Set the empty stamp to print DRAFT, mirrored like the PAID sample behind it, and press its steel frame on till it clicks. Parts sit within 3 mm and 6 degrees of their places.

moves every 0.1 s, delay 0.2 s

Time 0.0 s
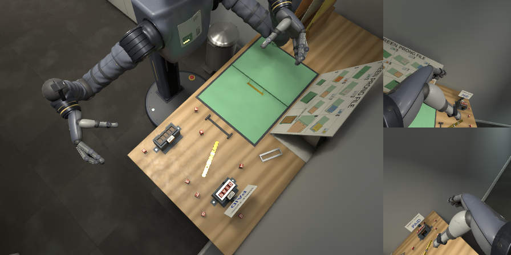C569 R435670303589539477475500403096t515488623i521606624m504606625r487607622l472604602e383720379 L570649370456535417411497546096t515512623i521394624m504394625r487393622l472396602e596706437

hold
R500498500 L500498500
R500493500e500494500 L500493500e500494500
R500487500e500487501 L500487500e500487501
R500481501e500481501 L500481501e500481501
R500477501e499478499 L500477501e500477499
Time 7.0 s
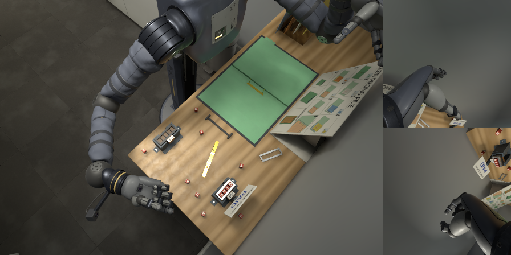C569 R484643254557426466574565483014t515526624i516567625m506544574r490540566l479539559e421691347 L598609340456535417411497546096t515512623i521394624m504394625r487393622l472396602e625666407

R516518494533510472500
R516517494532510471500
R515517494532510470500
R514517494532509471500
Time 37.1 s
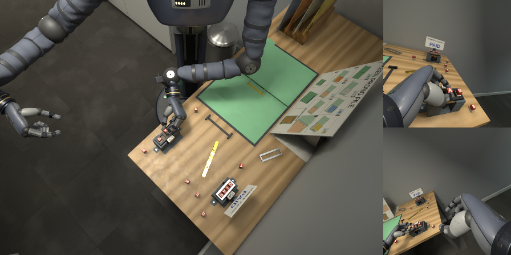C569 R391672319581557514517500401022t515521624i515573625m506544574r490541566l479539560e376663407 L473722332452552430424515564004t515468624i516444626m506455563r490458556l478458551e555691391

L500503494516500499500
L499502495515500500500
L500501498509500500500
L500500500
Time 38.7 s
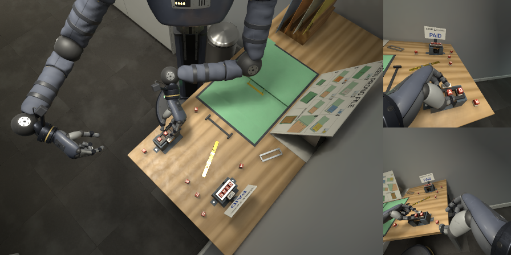C569 R418699312569563536546500411022t515521624i515573625m506544574r490541566l479539560e388671393 L474721331452570446424498565018t515477624i515432626m506456566r490458558l478459553e555690388

R537536491498489503500 L537475492498509501500m500500502l500500503e549488491
R536535493498489503500 L543482484498509502500m500500502r500500502l500500502e556484494
R530534498498490502500 L545486479498509502500t500499500m500500502r500500502e558479496
R522532502498491502500 L544488478498510502500m500500502r500500502e557475498
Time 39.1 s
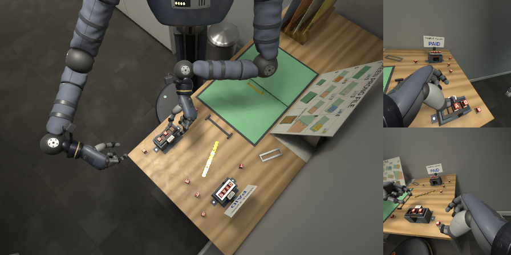C569 R433714308559567545561500421022t515521624i515573625m506544574r490541566l479539560e399674382 L485710329446568450432499573023t515479624i515427626m506457570r490460564l478460557e569687385

R514529506498494502500 L544488479498510501500m500500502l501500501e556471501
R509524507499497501500 L545488479498509501500m500500502e553468503
R505514505 L544488479499509502500m500500502e549465506
L543489480499509502500l500501501e543465508
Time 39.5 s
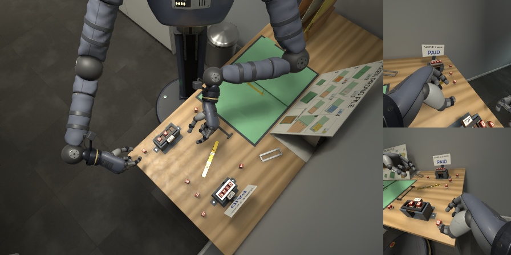C569 R442728309552569550570500428022t515521624i515573625m506544574r490541566l479539560e407675375 L504704319438565457443500582022t515479624i515427626m506457573r490460566l479460559e593677384

L540490481499508502500e536467509
L535491483499507501500e529471508
L529492485499507501500e522476507
L523494488499506501500e517481506
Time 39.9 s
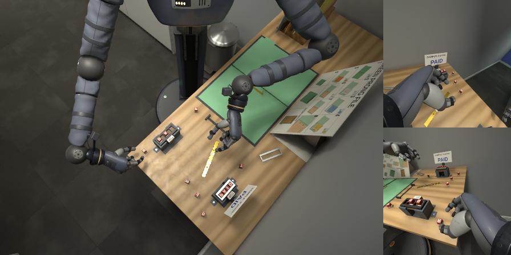C569 R443730310552569551570500429022t515521624i515573625m506544574r490541566l479539560e409676375 L521700311431563464453499588022t515479624i515427626m506457574r490460566l479461560e612662386

R500500500 L514496493e509489504
Le503496501
hold
hold
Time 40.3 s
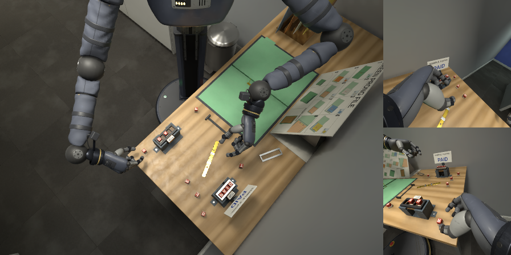C569 R443730310552569551570500428022t515521624i515573625m506544574r490541566l479539560e409676375 L529697307428562468459500591022t515479624i515427626m506457574r490460566l479461560e619654388

R503506504t501505500i500496500
R506512507499499500500t501506500
R508515509t500506500i500495500
R508514508t500505500i500495500
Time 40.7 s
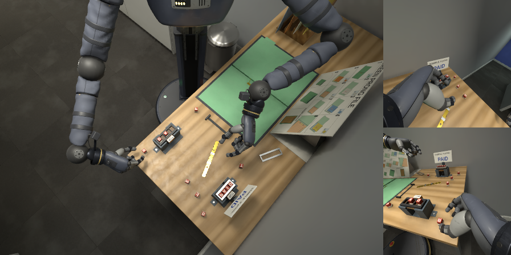C569 R444732311551569551570500429018t515524624i515571625m506544574r490541566l479539560e409676376 L529697307428562468459500591022t515479624i515427626m506457574r490460566l479461560e619654388

R507511507t500504500
R505507505t500504500i500495500
R503504503t500504500i500495500
Rt499504500i500495500
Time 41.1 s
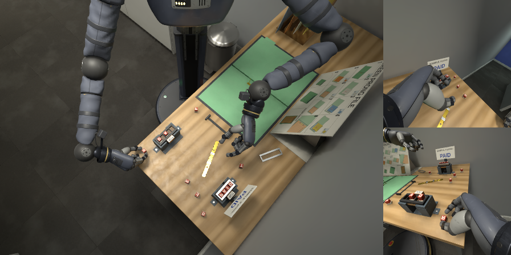C569 R447737314551570550571499429010t515530625i515566625m506544574r490541566l479539560e411679378 L529697307428562468459500591022t515479624i515427626m506457574r490460566l479461560e619654388

Rt499505500i500495500
Rt500502500i501495500
Rt501505498i501495498l500500499
Rt501510496i501490496m500500497r500500497l500500497
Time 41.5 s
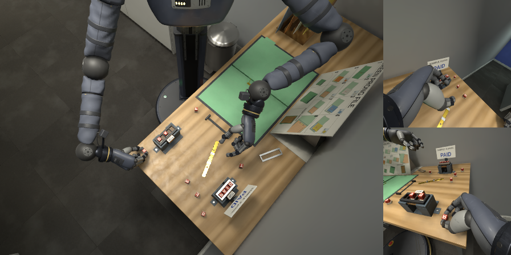C569 R447738314551570550571499429004t515534625i515561626m506544574r490541566l479539560e411679379 L529697307428562468459500591022t515479624i515427626m506457574r490460566l479461560e619654388

Rt502515495i502487495l501500497
Rm500500497r500500497
R500498500m500500497r500500497l501501498
R500489500500498500500t501513496m500500497l501500498
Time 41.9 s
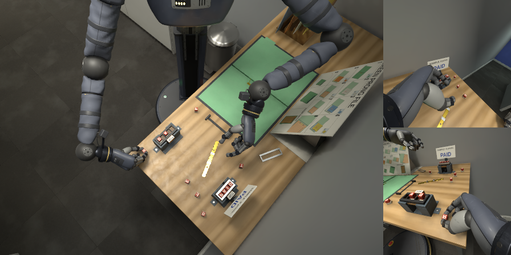C569 R447738314551570550571499429002t515535624i516559625m506544572r490541563l479539557e411679379 L529697307428562468459500591022t515479624i515427626m506457574r490460566l479461560e619654388

R500480500500494500500m500500497r500500497l500500498
R502479502500484500500m500500497r500500497l500500498
R503484505500475500500
R504486510501470500500m500500497r500501497l500501498
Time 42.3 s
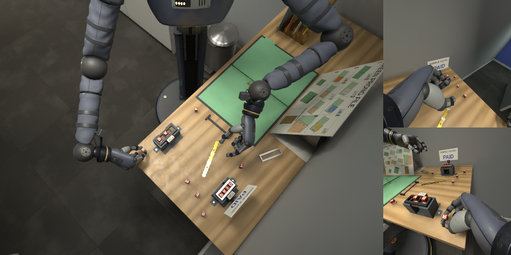C569 R447732315548570553575499434002t515535624i516559625m507544568r490540560l479540555e410679378 L529697307428562468459500591022t515479624i515427626m506457574r490460566l479461560e619654388

R503487516501470501500
R504486520499470501500m500500497l500501498
R503486522498470502500m500501498r499501499
R504486521498470502500e503494493
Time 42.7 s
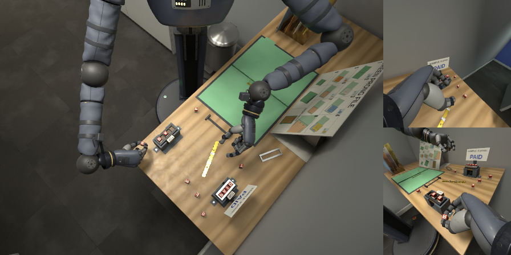C569 R448727320521570569596500471002t515535624i516559625m507544565r491541557l479541552e415672367 L529698306428562468459500591022t515479624i515427626m506457574r490460566l479461560e619654388

R505486519498470502500e499490491
R506487517497470502500m500500499r500501499l500501499e495488490
R507488516497470502500e495486489
R508488516497470502500e497484487
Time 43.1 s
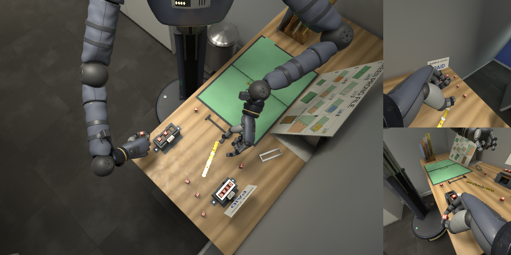C569 R448721329487573568599503515002t515535624i516559625m507545563r490542557l478541551e416669364 L529697307428562468459500591022t515479624i515427626m506457574r490460566l479461560e619654388

R509488514497470501500e499482486
R510491513497471500500e502481484
R511492511497471500500e505479483
R512493508497471500500e509477482
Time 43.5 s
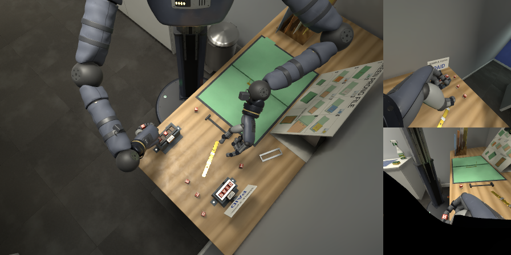C569 R451716334458575551582507556002t515535624i516559625m507545563r490543556l478542550e414662359 L529697307428562468459500591022t515479624i515427626m506457574r490460566l479461560e619654388

R512495506497471499500e513476481
R512496504497470499500e517475481
R511497502497470499500e518473482
R511498499497471498500e521472482
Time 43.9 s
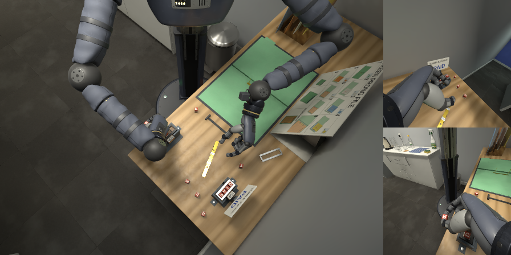C569 R455714336442577525551511586002t515535624i516559625m507545563r490543556l478542550e417653351 L529697307428562468459500591022t515479624i515427626m506457574r490460566l479461560e619654388

R511499497497471497500e523469483
R510499495498471497500e522474487
R509498493498470497500e518484492
R510499491498470497500e516491495
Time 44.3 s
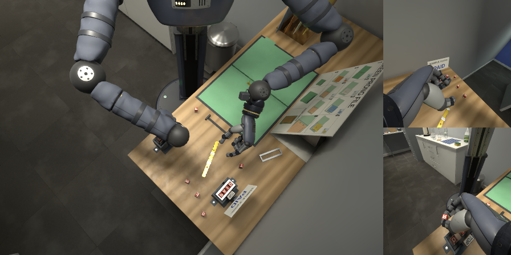C569 R460713334440579494509514599002t515535624i516559625m507545563r490543556l478542550e426641343 L529697307428562468459500591022t515479624i515427626m506457574r490460566l479461560e619654388

R510499489498471497500
R509501489499471497500
R508502490499470497500
R507506496499470498500
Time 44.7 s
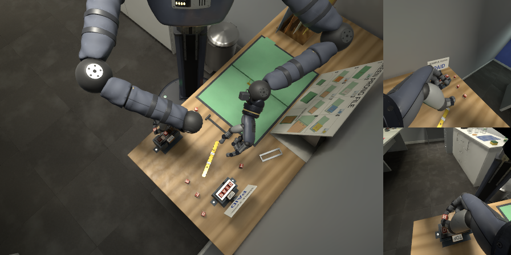C569 R464713329451581468467517593002t515535624i516559625m507545563r490543556l478542550e433635340 L529697307428562468459500591022t515479624i515427626m506457574r490460566l479461560e619654388

R506510502500472499500
R504513504500483500500
R501514502500494500500
R500511500
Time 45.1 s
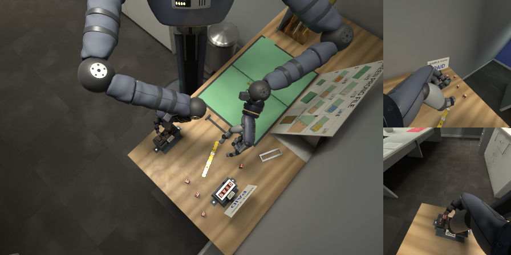C569 R468716327471582451433519572002t515535624i516559625m507545563r490543556l478542550e435634340 L529697307428562468459500591022t515479624i515427626m506457574r490460566l479461560e619654388

R500506500t503513496
hold
hold
hold
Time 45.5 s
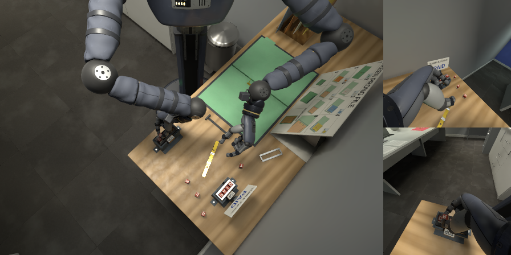C569 R468720327472582451431519570002t516535624i516559625m507545563r490543556l478542550e436636340 L529697307428562468459500591022t515479624i515427626m506457574r490460566l479461560e619654388

R501501500
R501502500
R501503501
R501503501
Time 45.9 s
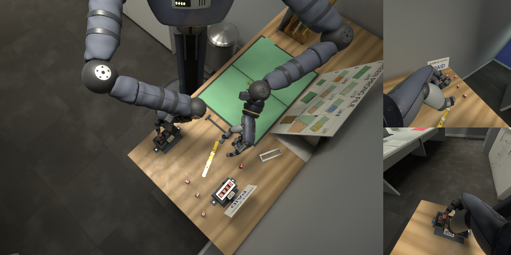C569 R468720327472582451431519570002t516535624i516559625m507545563r490543556l478542550e437636340 L529697307428562468459500591022t515479624i515427626m506457574r490460566l479461560e619654388

R499502500
R496502500
R496502500
Rt500513496 L500500500
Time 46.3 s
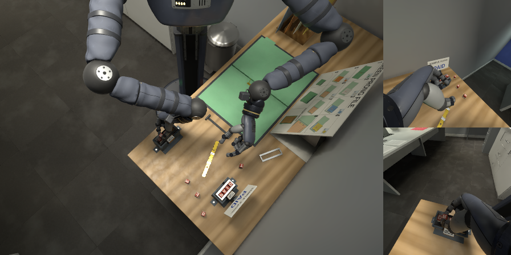C569 R468721327472582450431519570002t516535624i516559625m507545563r490543556l478542550e437637340 L529697307428562468459500591022t515479624i515427626m506457574r490460566l479461560e619654388

R501502500500500504500
R504504501500500510500
R506506501499500513500
R506506500499500515500
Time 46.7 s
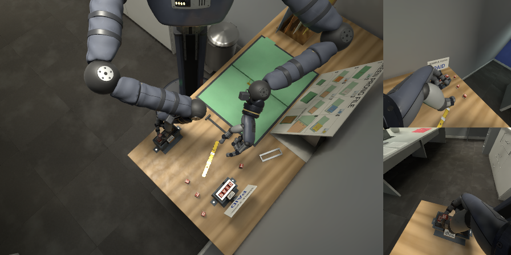C569 R468722327468581450431516570002t516535624i516559625m507545563r490543556l478542550e438638341 L529697307428562468459500591022t515479624i515427626m506457574r490460566l479461560e619654388

R505506500499500515500
R504504501499500512500e523518509
R502502501499500506500e509512506
hold
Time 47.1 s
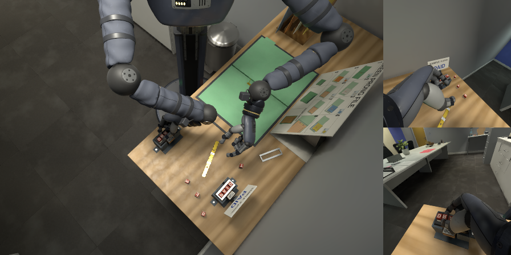C569 R470724328452572450429501570002t515535624i516559625m507545563r490543556l478542550e451644343 L529697307428562468459500591022t515479624i515427626m506457574r490460566l479461560e619654388

hold
Rt501510497i501489497
R500500500501500499500t500504499i500496499e496504501
Rt500499500i500501500
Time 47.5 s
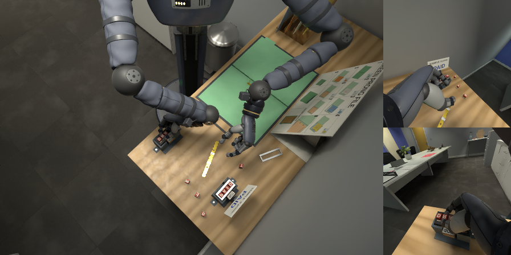C569 R470724328450570450429500570002t515535624i516559625m507545563r490543556l478542550e453647344 L529697307428562468459500591022t515479624i515427626m506457574r490460566l479461560e619654388

Rt500498500i500502500
R500498500t500497500i500503500
R500496501t500496500i500504500
R502487503499499501500t500489500i500510500m500500502r500498503l500499501
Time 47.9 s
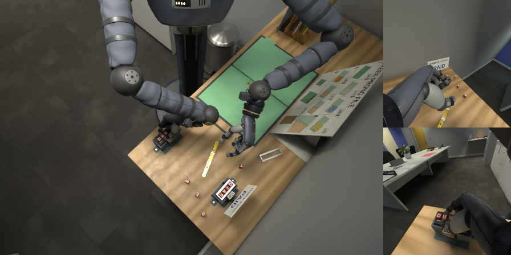C569 R470724328450571450429500570006t515533624i516562626m507545562r490543556l478542550e452647345 L529697307428562468459500591022t515479624i515427626m506457574r490460566l479461560e619654388

R505478503499496501500m500499507r500498506l501498505
R511479494499485501500m500499509r500499505l500498504e499489496
R515486482500475500500m500499507r500500503l501499506e500492497
R516494472500469500500m499500505r500500502l500499504e501492497
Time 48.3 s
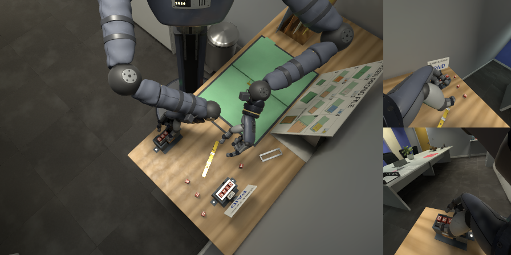C569 R471718328452570447425500567020t515523624i516571626m507544567r490541560l478540553e451645343 L529697307428562468459500591022t515479624i515427626m506457574r490460566l479461560e619654388

R514500465499468500500r500500502l501499504
R513503463499468500500r500500502l500500502
R513503462500468500500m500500501r500500502
R512504462500468500500i499500500r500500502e490487495
